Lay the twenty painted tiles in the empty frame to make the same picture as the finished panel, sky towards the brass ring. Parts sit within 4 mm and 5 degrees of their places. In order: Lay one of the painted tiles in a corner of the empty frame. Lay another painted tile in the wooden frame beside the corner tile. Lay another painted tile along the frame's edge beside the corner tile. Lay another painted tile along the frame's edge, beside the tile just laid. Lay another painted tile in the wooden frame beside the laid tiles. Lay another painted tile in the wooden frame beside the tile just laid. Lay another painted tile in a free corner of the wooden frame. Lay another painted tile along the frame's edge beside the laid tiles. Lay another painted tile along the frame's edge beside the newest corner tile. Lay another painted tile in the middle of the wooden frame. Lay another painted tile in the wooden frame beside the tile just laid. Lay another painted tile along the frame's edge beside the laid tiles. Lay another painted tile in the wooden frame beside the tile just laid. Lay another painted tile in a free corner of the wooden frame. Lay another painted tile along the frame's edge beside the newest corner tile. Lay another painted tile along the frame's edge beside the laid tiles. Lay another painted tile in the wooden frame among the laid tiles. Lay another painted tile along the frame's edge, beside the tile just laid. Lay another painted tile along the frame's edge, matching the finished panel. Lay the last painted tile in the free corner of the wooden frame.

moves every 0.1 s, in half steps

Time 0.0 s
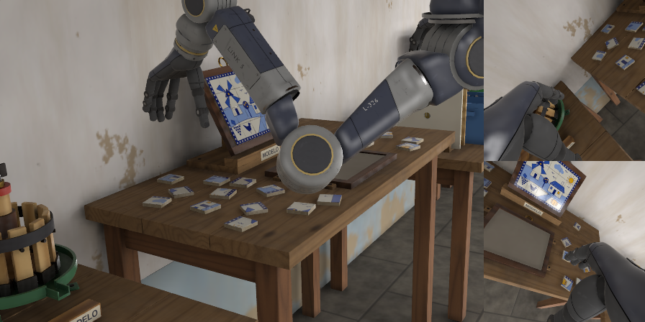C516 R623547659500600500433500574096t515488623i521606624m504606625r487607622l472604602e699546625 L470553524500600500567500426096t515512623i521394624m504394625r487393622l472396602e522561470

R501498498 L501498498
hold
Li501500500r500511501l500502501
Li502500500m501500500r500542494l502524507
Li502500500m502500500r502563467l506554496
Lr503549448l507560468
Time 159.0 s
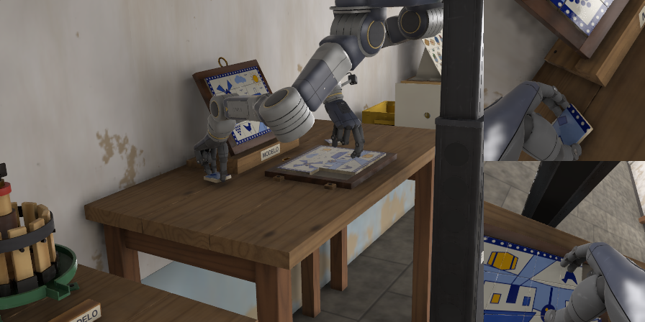C516 R568611676491598516550518415069t515505625i524589626m506588626r490541566l479539560e584550755 L476620658501600498546498411052t515488624i524419625m506424624r490458556l479459551e521562565

R505498609505582503500e638486582 L542452489488542494500
R505498611507584502500e642480565 L557456485483558495500
R505498611508584501500e639478545 L569464480482572497500
R502498614504582499500e639482526 L575478481483580498500
R502500614500582500500e641488509 L576490483484580500500
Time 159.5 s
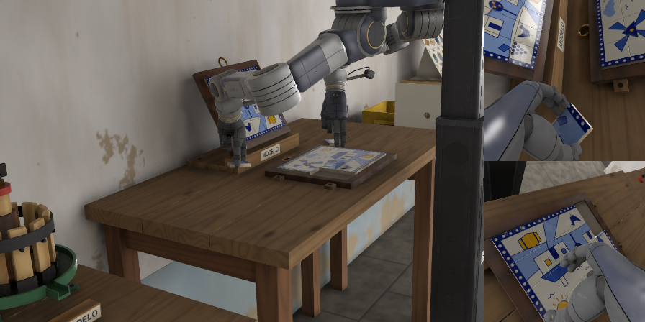C516 R569611707506597522474523406069t515505625i524589626m506588626r490541566l479539560e624545771 L493611653496598483485483403052t515488624i524419625m506424624r490458556l478459551e514549564

R503502616497584503500e640494492 L578496486488578502500
R504502617494584505500e635502476 L578498486491578502500
R504504617489584509500e628510461 L578498486494580502500
R506506613488582514500e614516450 L577498487497580503500
R508510602491572518500 L575500488498578501500
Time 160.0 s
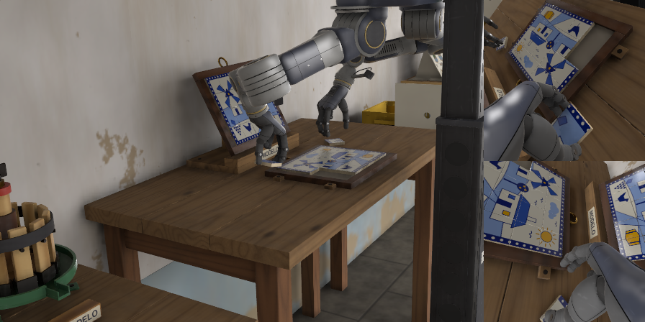C516 R570612739509599505412510453069t515505625i524589626m506588626r490541566l479539560e661546763 L514611649480597486423476442052t515488624i524419625m506424624r490458556l478459551e509544567

R508516583493558516500 L575500491500578497500
R506520559496542514500 L575500494501578494500
R503520536499526511500 L573502495499578493500
R501514514499512506500 L573504498500578490500e465504562
R501504502 L571504502500578487500e465506574
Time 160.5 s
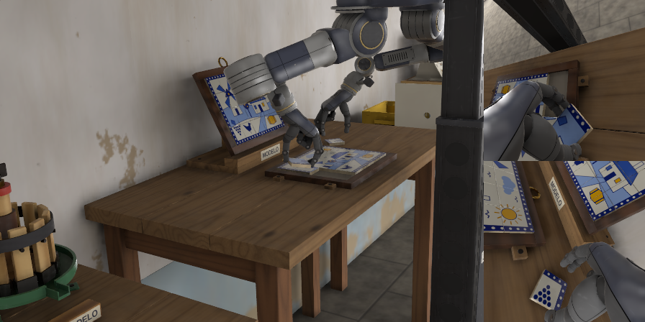C516 R571617751500600499402500480069t515505625i524589626m506588626r490541566l479539560e672553752 L535612648482598502402482512052t515488624i524419625m506424624r490458556l478459551e502545580

L571502505496578485500e466514592
L570504508493574485500e470516606
L563512508493566485500e480518606
L553518509492556486500
L536522507491538489500
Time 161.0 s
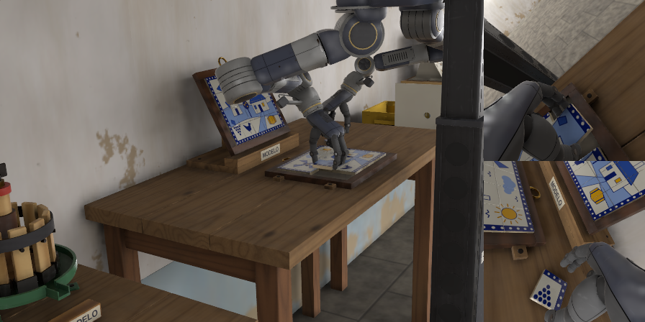C516 R571617751500600500402500480069t515505625i524589626m506588626r490541566l479539560e672553752 L552615651498600502428497569052t515488624i524419625m506424624r490458556l478459551e495550607

L521522504494524492500
L510512500
L504504499500502500500
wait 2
L500498497
hold
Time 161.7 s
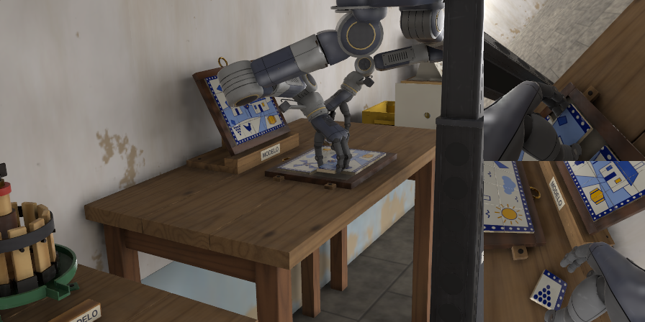C516 R571617751500600500402500480069t515505625i524589626m506588626r490541566l479539560e672553752 L554617651500600500433500574052t515488624i524419625m506424624r490458556l478459551e496552614

hold
R499498496
hold
hold
hold
R502520499501500502500 L499508498500504500500
